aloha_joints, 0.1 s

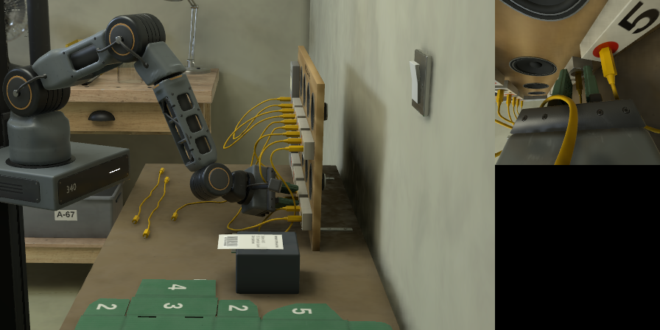R joints 5 58 95 116 60 85, 646 97 65, 63 73 -28, 23 -51 -83, 23. Torso joints 504. Base. Camera 1282 -1488 568, -41 88 -25, 91 42 1
[0.086, 1.020, 1.652, 2.022, 1.047, 1.479, 0.24, 0.504, 0.000, 0.000, 0.000]

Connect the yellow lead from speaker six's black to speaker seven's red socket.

[0.123, 0.979, 1.734, 2.006, 1.080, 1.444, 0.24, 0.504, 0.000, 0.000, 0.000]
